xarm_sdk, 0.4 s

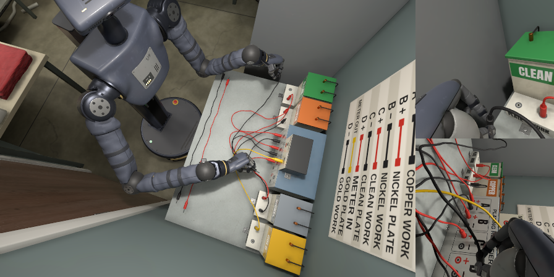R 657 -124 127, 81 3 -59, 9 98 17, 0, tips 15 38 124, 16 59 125, 7 45 62, -10 43 56, -22 41 51. L 570 341 118, 36 -5 -93, -44 -89 -12, 1, tips 15 -35 124, 16 -57 126, 7 -45 62, -10 -43 56, -22 -42 50. Base. Camera 573 -275 975, -17 20 -97, 88 48 -5
right.set_servo_cartesian([657.5, -124.5, 126.6, 164.1, 52.2, 162.2])
right.set_gripper_position(0)
right.move_thumb(15.4, 37.9, 123.7)
right.move_index(16.2, 59.0, 125.3)
right.move_middle(6.9, 45.2, 62.4)
right.move_ring(-9.7, 43.1, 55.8)
right.move_little(-21.8, 41.4, 50.8)
left.set_servo_cartesian([569.6, 340.5, 117.9, -172.5, -20.4, -29.0])
left.set_gripper_position(8)
left.move_thumb(15.0, -35.0, 124.1)
left.move_index(15.8, -56.6, 126.2)
left.move_middle(6.8, -45.3, 62.5)
left.move_ring(-10.0, -43.1, 55.7)
left.move_little(-21.8, -41.9, 50.5)
base.move(0.0, 0.0, 0.0)

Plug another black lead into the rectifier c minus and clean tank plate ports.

right.set_servo_cartesian([686.1, -88.7, 106.4, 161.0, 53.0, 172.6])
right.move_thumb(18.4, 57.9, 115.7)
right.move_index(20.2, 38.0, 116.3)
right.move_middle(6.9, 44.5, 62.6)
right.move_ring(-9.8, 43.3, 55.6)
right.move_little(-21.1, 40.6, 51.6)
left.set_servo_cartesian([612.6, 365.0, 97.4, -178.7, -33.1, -19.2])
left.set_gripper_position(0)
left.move_thumb(19.0, -64.0, 112.1)
left.move_index(21.8, -28.5, 112.2)
left.move_middle(6.8, -45.2, 62.3)
left.move_ring(-10.1, -43.4, 55.6)
left.move_little(-21.4, -41.9, 50.4)
base.move(0.2, 0.0, 0.0)
